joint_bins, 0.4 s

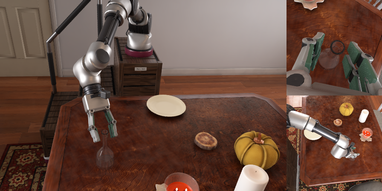R joints 110 60 57 47 37 108, 23 -885 133, 23 -66 -72, -95 -32 0, 50. Camera 15 -1547 695, 17 84 -52, 99 -16 7

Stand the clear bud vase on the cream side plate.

127 130 126 127 128 129 113
